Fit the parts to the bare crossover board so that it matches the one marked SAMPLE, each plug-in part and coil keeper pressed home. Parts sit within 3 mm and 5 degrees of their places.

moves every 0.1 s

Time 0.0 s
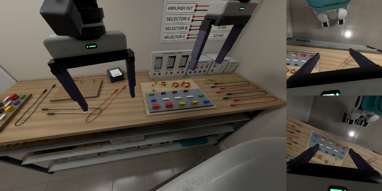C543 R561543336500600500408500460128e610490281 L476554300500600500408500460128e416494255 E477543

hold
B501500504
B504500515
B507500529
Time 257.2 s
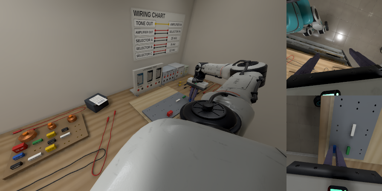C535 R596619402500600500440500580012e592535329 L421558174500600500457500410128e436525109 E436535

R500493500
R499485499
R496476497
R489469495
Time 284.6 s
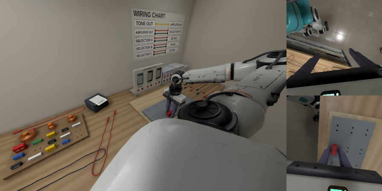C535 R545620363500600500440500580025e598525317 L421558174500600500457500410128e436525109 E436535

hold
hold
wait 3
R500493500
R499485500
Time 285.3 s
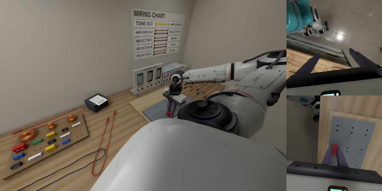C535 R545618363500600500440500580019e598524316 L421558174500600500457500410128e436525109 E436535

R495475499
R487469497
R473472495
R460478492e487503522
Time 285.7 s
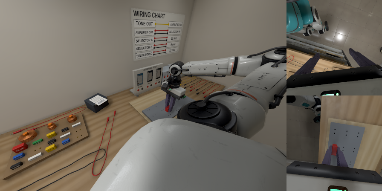C535 R539607362500600500440500580019e597523317 L421558174500600500457500410128e436525109 E436535

R452488491e482510531
R449495491
R449499491
R449500490
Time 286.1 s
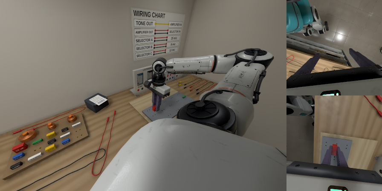C535 R517603358500600500440500580019e587527332 L421558174500600500457500410128e436525109 E436535

R449500490
R449500491
R449500490
R448500490
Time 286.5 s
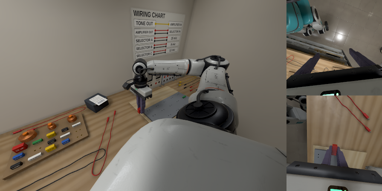C535 R495603353500600500440500580019e569536347 L421558174500600500457500410128e436525109 E436535

R448500491
R449500491
R449500490
R449500490e445517508
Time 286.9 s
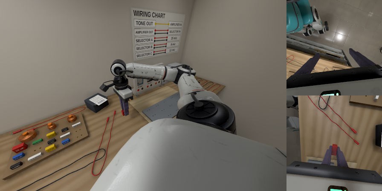C535 R472603349500600500440501580019e545549356 L421558174500600500457500410128e436525109 E436535

R449500490
R448500491
R448501490
R449500490
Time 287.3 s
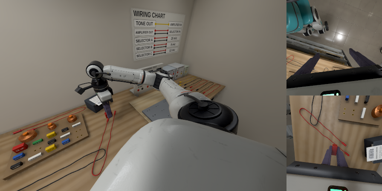C535 R449603344501600500440501580019e521554355 L421558174500600500457500410128e436525109 E436535

R449500490
R449501490e453493487
R450506491e456490485
R452510492
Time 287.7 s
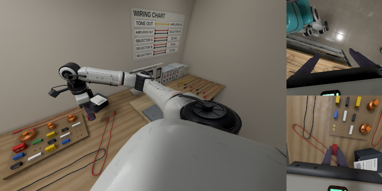C535 R427604340501600500440501580019e499552349 L421558174500600500457500410128e436525109 E436535

R461516493
R472520496
R485519498
R494515500
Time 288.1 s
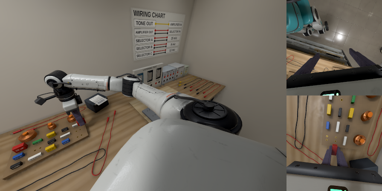C535 R414611337501600500440500580019e488554342 L421558174500600500457500410128e436525109 E436535

R498509500
R500505500
hold
hold
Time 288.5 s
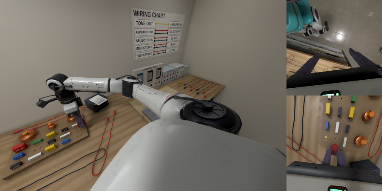C535 R413614337500600500440500580019e488555342 L421558174500600500457500410128e436525109 E436535

R500500500
hold
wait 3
R491502493
R483503487
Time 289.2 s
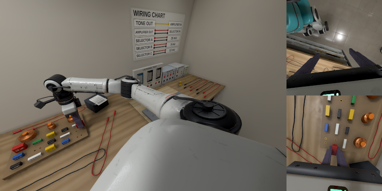C535 R411615335500600500440500580019e486555341 L421557174500600500457500410128e436525109 E436535

R485504488
R491504494
R497504498
R499505500
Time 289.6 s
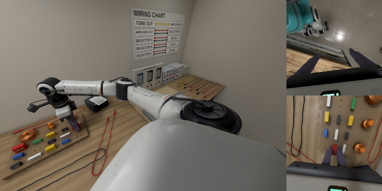C535 R408617333500600500440500580019e482555338 L421558174500600500457500410128e436525109 E436535

R500505500
R500505500
R500505500
R500506500
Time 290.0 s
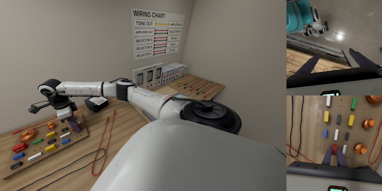C535 R407618333500600500440500580019e482556338 L421558174500600500457500410128e436525109 E436535

R500506500
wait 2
R500511500
R500516500
R500519500
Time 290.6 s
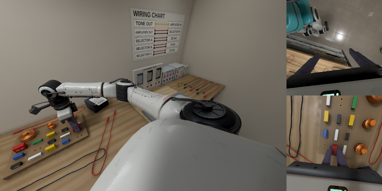C535 R407619333499600500439499580019e482557338 L421558174500600500457500410128e435525109 E436535

R500522500
R501522500
R501519500
hold
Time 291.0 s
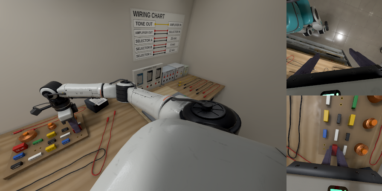C535 R407620333499600500439500580019e482557338 L421558174500600500457500410128e435525110 E436535

hold
R500509500
R500501500
R500499500
R500498500
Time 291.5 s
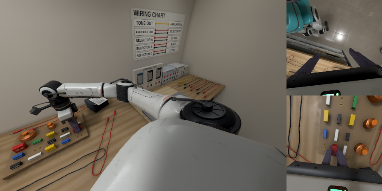C535 R408620333500600500439500580019e483557337 L421557174500600500457500410128e436525109 E436535

hold
hold
R500498500500500500510
hold
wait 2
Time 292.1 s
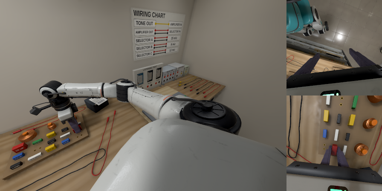C535 R407620333500600500439500580029e483557337 L421557174500600500457500410128e436525109 E436535

hold
hold
hold
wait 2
R500494500
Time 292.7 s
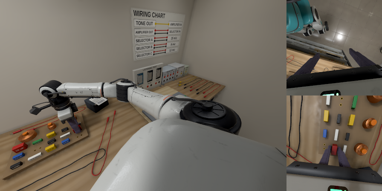C535 R407619333500600500439500580029e483557337 L421558174500600500457500410128e436525109 E436535

R501486500
R505476502
R512471505500500500497
R527476513
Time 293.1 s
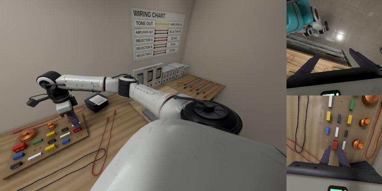C535 R411609334499600500439499579028e485553340 L421558174500600500457500410128e436525109 E436535

R542486519
R550494522
R552498522
R552500522
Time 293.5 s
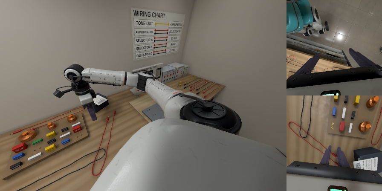C535 R433606344499600500439499580026e504552351 L421558174500600500457500410128e436525109 E436535

R551501522
R551501523
R552501523
R551500522
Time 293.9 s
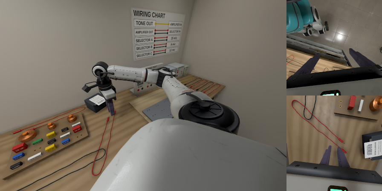C535 R455606355499600500439499580026e527551356 L421558174500600500457500410128e436525109 E436535

R550500522500500499500
R551500522
R551500523
R551500522
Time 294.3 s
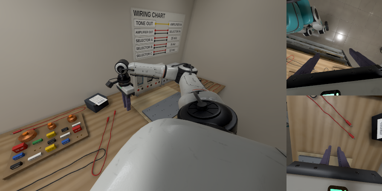C535 R478606365499600500439499580026e550546355 L421558174500600500457500410128e436525109 E436535

R551500522
R550500523
R550500522
R551500522
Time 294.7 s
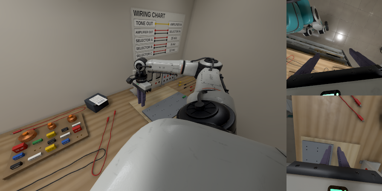C535 R500606375499600500439500579026e569537348 L421558174500600500457500410128e436525109 E436535

R551500523
R551500523e525487481
R551500522e522491482
R550500522
